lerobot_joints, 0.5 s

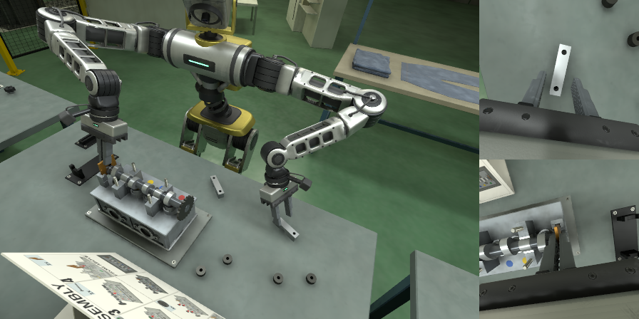R joints 108 26 -105 102 -93 75 77, 476 -69 180, 29 0 -96, -1 -100 0, 4. L joints 109 89 -135 131 -129 82 118, 309 419 49, 15 38 -91, 92 -38 -1, 41. Torso joints 413. Base. Camera 788 447 681, -68 -27 -68, -44 89 9
{"right_j1.pos": 107.8, "right_j2.pos": 25.9, "right_j3.pos": -105.2, "right_j4.pos": 102.5, "right_j5.pos": -92.5, "right_j6.pos": 75.5, "right_j7.pos": 77.4, "right_grip.pos": 3, "left_j1.pos": 109.1, "left_j2.pos": 88.8, "left_j3.pos": -134.7, "left_j4.pos": 131.4, "left_j5.pos": -129.4, "left_j6.pos": 81.6, "left_j7.pos": 118.2, "left_grip.pos": 38, "t1.pos": 413.0, "forward.pos": 0.0, "left.pos": 0.0, "turn_left.pos": 0.0}

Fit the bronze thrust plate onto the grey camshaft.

{"right_j1.pos": 107.2, "right_j2.pos": 25.9, "right_j3.pos": -105.6, "right_j4.pos": 102.6, "right_j5.pos": -93.3, "right_j6.pos": 75.0, "right_j7.pos": 77.7, "right_grip.pos": 0, "left_j1.pos": 109.1, "left_j2.pos": 88.7, "left_j3.pos": -134.7, "left_j4.pos": 131.4, "left_j5.pos": -129.4, "left_j6.pos": 81.6, "left_j7.pos": 118.2, "left_grip.pos": 38, "t1.pos": 413.0, "forward.pos": 0.1, "left.pos": -0.1, "turn_left.pos": 0.0}
